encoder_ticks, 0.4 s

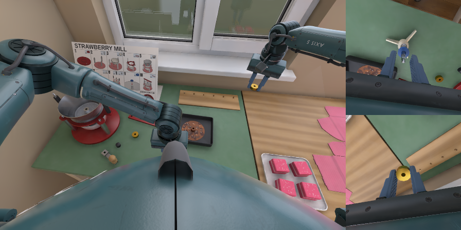R joints 91 40 -106 62 -82 77 -130, 579 -330 202, -1 -1 -100, 48 88 -1, 27. L joints 85 13 -117 108 76 -65 95, 329 14 105, 0 0 -100, 8 100 0, 30. Torso joints 483. Base. Head 1 53. Camera 104 1 623, 61 1 -79, 1 -100 0
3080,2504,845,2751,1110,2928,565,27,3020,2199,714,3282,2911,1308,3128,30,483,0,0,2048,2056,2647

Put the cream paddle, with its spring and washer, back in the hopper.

3080,2504,846,2752,1110,2929,565,21,3019,2198,713,3282,2909,1309,3128,0,483,0,0,2048,2056,2646
